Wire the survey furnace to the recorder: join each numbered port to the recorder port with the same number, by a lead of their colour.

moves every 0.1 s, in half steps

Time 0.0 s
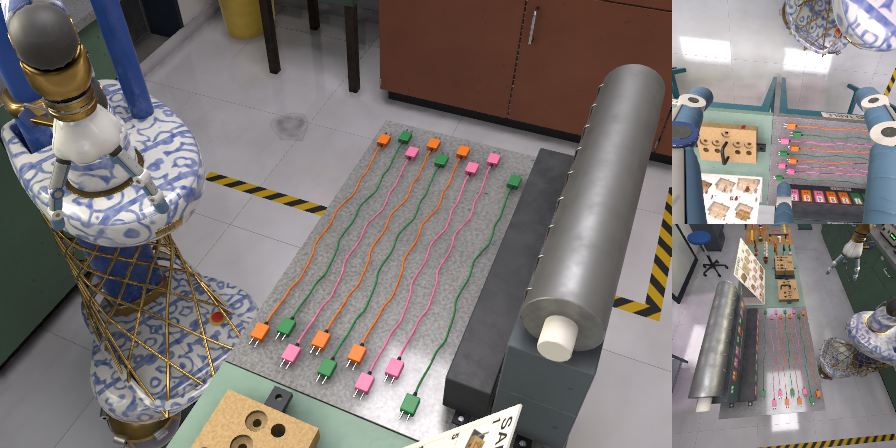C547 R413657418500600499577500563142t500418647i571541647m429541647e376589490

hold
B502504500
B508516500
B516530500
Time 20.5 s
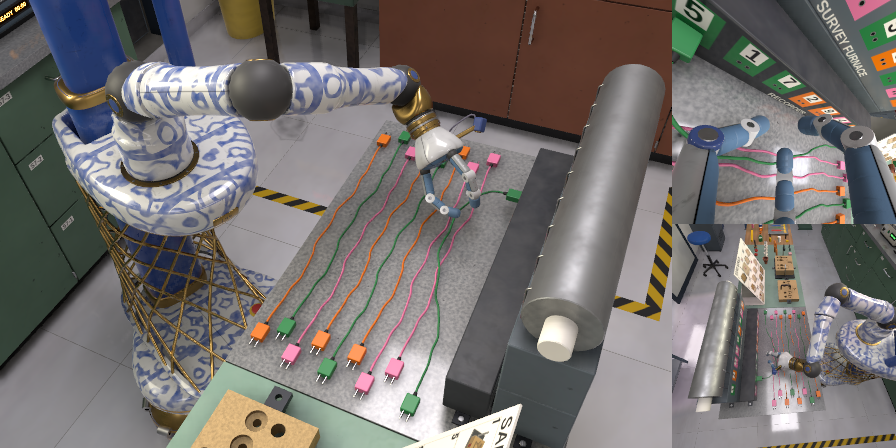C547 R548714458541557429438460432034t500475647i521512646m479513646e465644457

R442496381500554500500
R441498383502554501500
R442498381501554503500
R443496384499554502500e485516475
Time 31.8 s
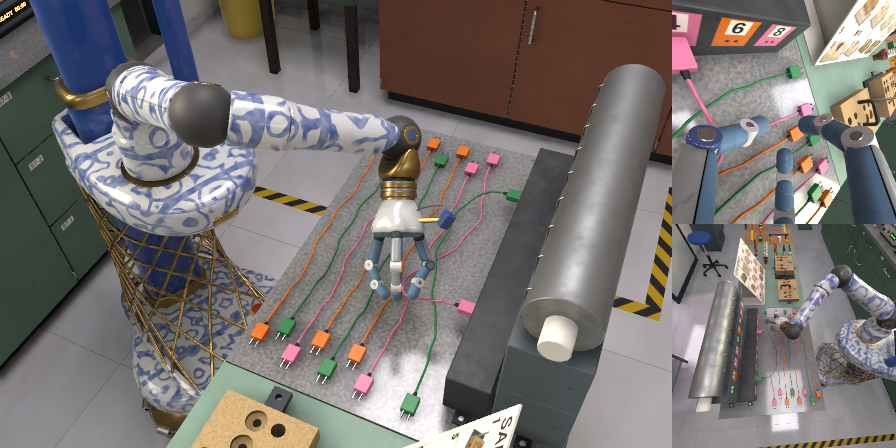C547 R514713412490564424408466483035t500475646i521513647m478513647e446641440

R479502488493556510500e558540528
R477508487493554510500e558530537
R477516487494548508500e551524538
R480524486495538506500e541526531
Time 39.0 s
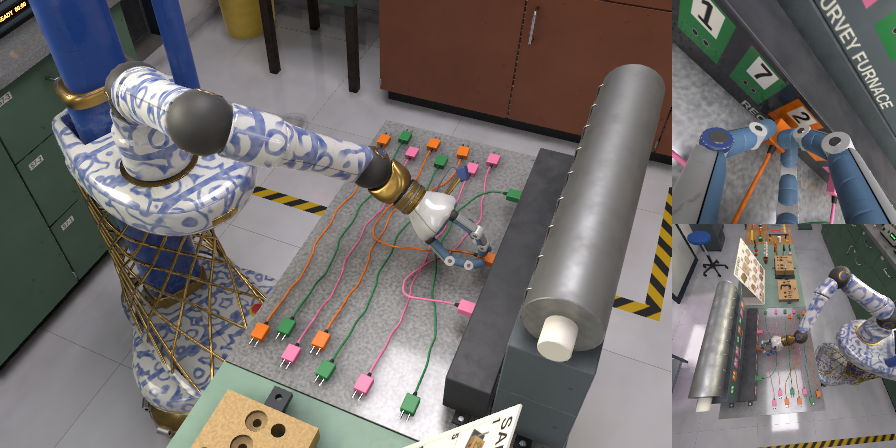C547 R555723438577551461473471408008t500483647i501500639m488513646e446643438

R519502489i493496496m519482487
hold
R512502494
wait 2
R506502496t500509496i497498498m510491494
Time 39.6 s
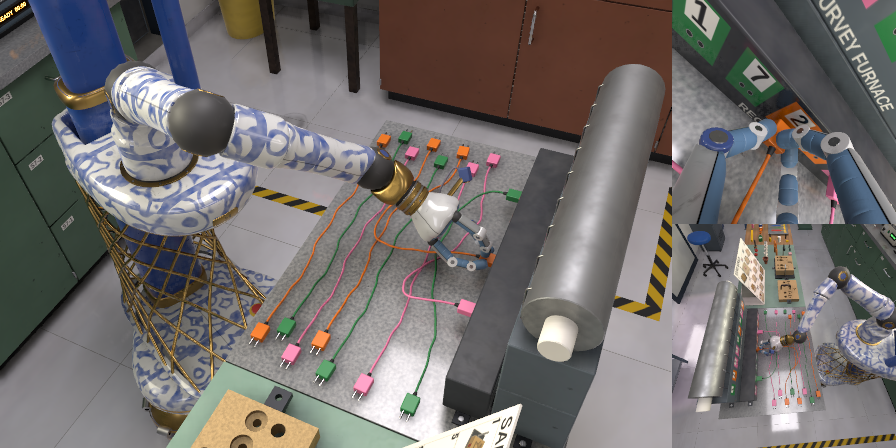C547 R555723438577551461473471408008t500483647i501500639m488513646e446644438

R503502499t500501500i499500500m501500500
R503502499t500499500i501500500m499500500
Rt500498500i502501500m499500500
R501502498t500498499m498500499
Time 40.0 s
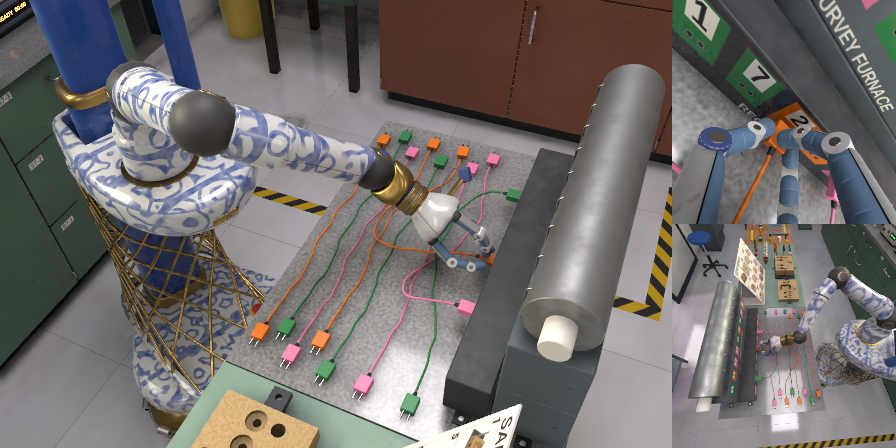C547 R556723438577550461473471408011t500481647i502500639m487515647e446644438

Rt500497500i503502501m497500500
R497500501t500492500i512507504m492501500
R494498504t500494500i515509505m492499500
R482494509t500497500i514509505m494498500
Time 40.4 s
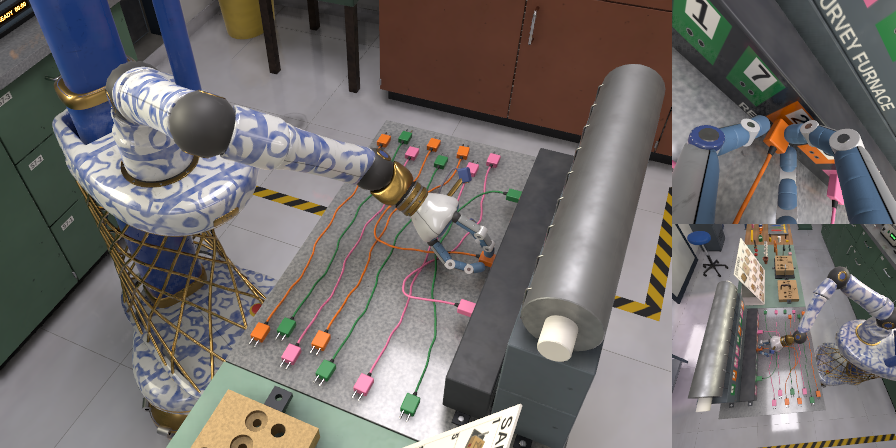C547 R555723438577550461472471408026t500474647i511506642m481515646e446644438

R465486517500498500500i510506504
R449470529497486501500t500501500e453464486
R442456539496472503500m499499500
R452464548497460510500i502501501
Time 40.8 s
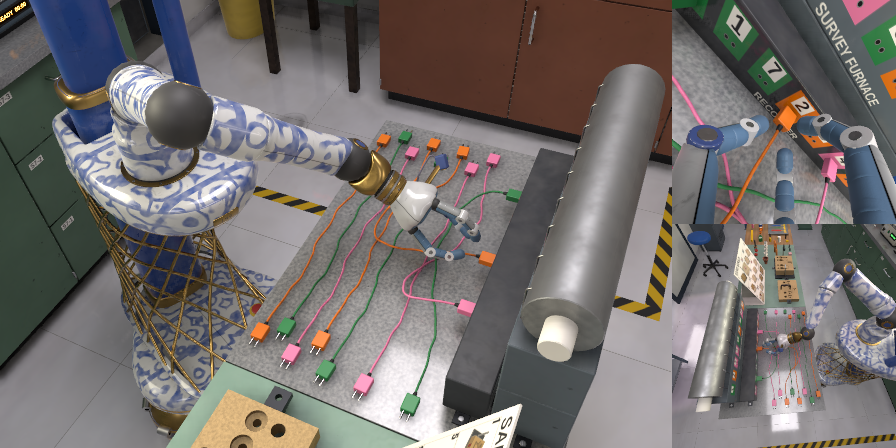C547 R546717444580550468482470406034t500474647i521512646m478513646e437636436

R470478557495452515500
R484488561495446520500i501501500
R488494561495446520500
R490496562496446518500
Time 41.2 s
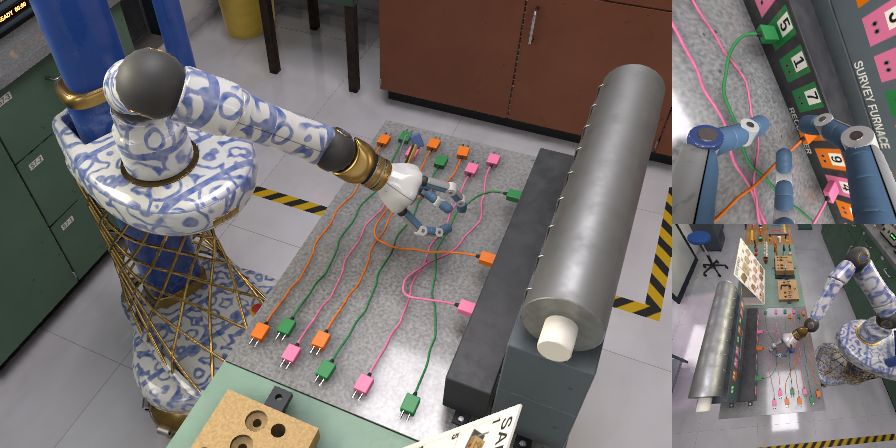C547 R541715457580560495520466408035t500475647i522513647m478513646e431626440

R494496564496444513500
R494496564497444510500
R493496565498442508500
R491496565499442502500
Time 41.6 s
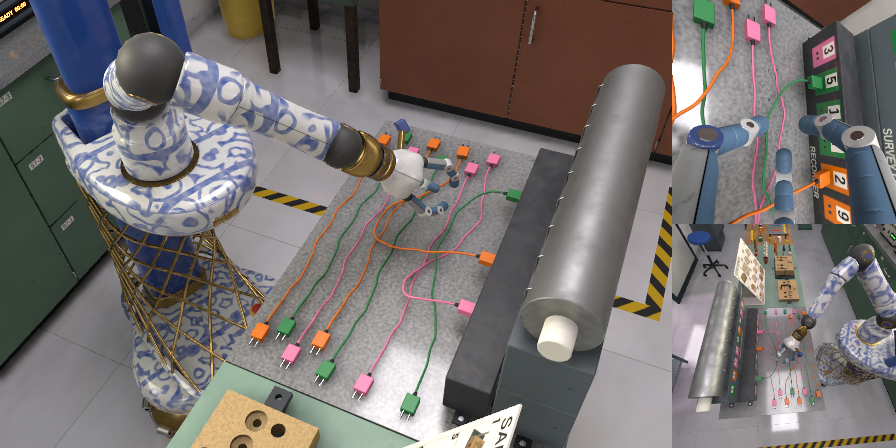C547 R539714471571566524556467424035t500475647i522513647m478513646e432623443

R493496565501442498500
R492496563503444495500
R494496564504444491500
R494500564505444489500
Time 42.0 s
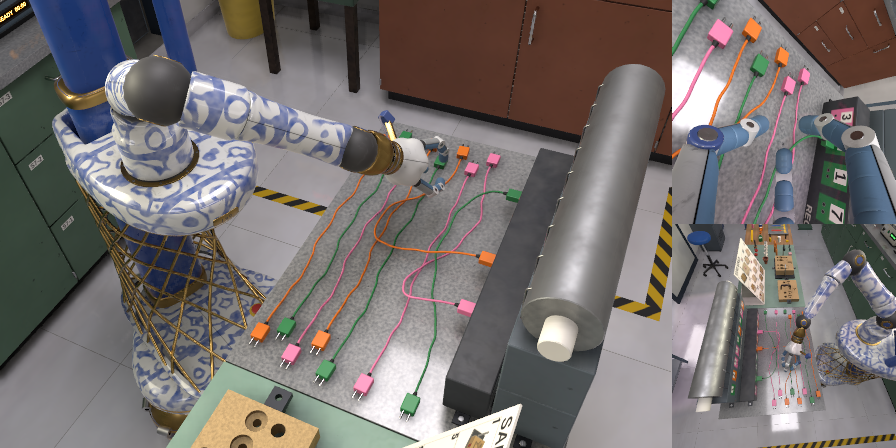C547 R537713486558564551581465453035t500475647i522513647m478513646e434631438

R495504562505446489500
R498514559504452491500
R503526550503460493500
R507536537502472496500
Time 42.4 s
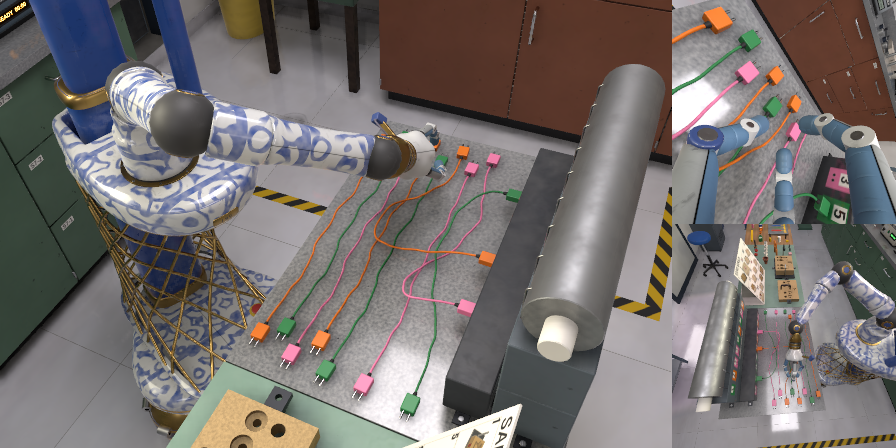C547 R537716499541559570590460482035t500475647i522513647m478513646e441643435

R507538523500486500500
R504524511500494500500
hold
R500500500
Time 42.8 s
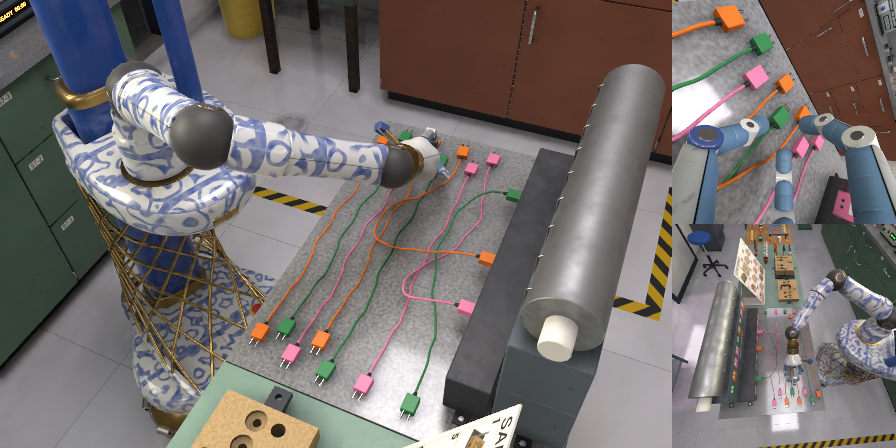C547 R537722502536558573591460488035t500475647i522513647m478513646e446648436

R500500500
R501502503
R513512515
R526522530503502499500
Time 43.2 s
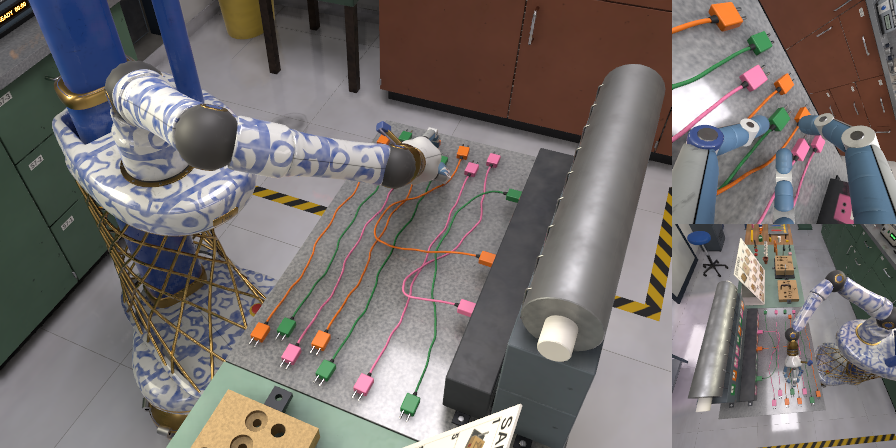C547 R539724504536558573591460488035t500475647i522513647m478513646e447649437

R531532537504502497500
R527534535504502497500
R520532527
R509526518
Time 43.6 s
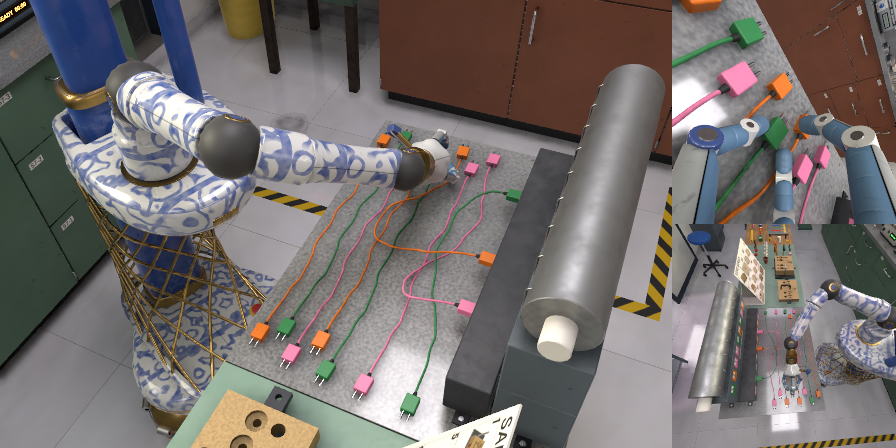C547 R545730511537556574590459486035t500475647i522513647m478513646e454656439

R504516506
hold
hold
Rt500505500i495497500m503496500
Rt500510500i491494500m508494500
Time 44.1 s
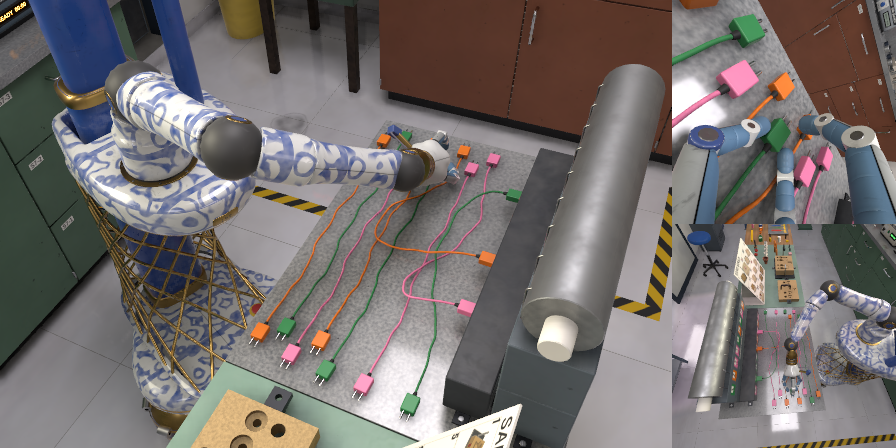C547 R545731511538556574590459486032t500477646i521512647m480514646e454657440

Rt500508500i493496500m506494500
Rt500504498i493496497m506494497
Rt500512494i485492492m515488491
Rt500519491i479488487m523483486
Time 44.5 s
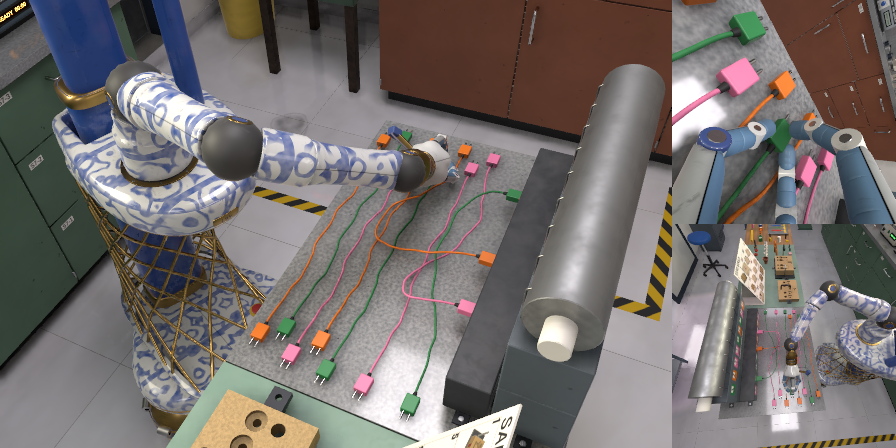C547 R545732511538556574590458486017t500482646i510506644m485513646e454657440

Ri484491490m521484487
Rt500512495i497498499m512486493
hold
Rt500513494i498498499m513485491
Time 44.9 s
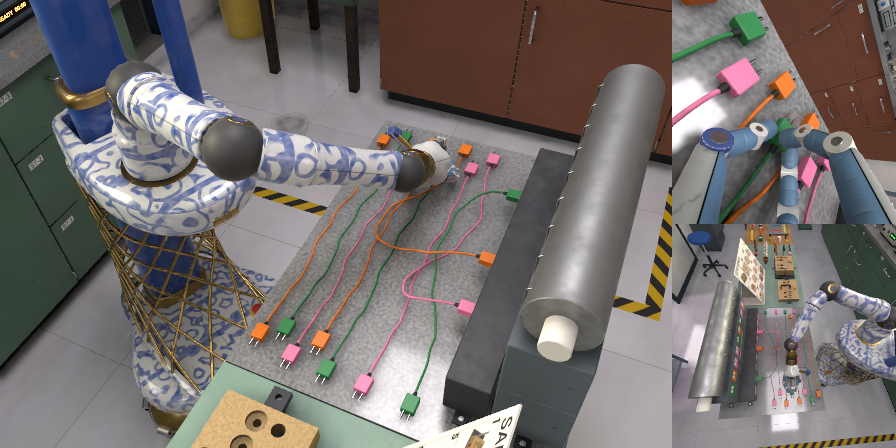C547 R545732511537556574590459486010t500483646i502502640m487515646e454657440

Ri497498499m514485491
R498488499t500514493i496498498m515484490
R495468496i496497498
R494438488503510499500t500515493i495497497m515484489
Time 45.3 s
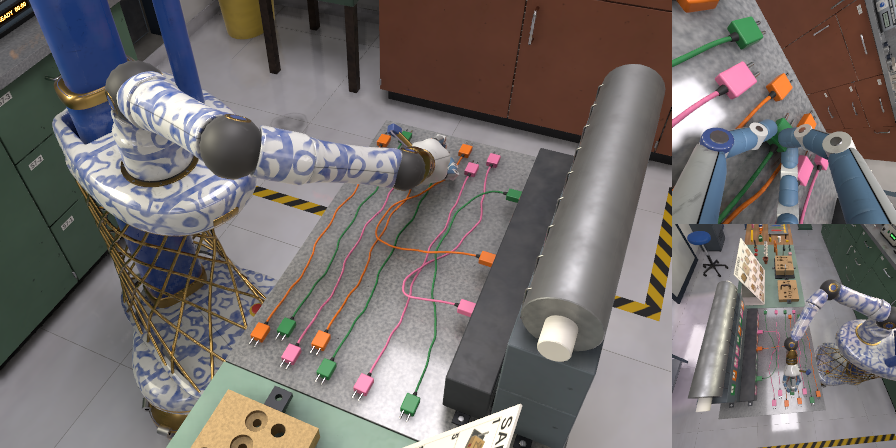C547 R544729511537556574590459486009t500483646i502501640m488514646e454655440

R491408482503526499500
R490400475504540500500
R492422465504548500500m516483489
R498450453504552500500t500517492i494496496m517483488
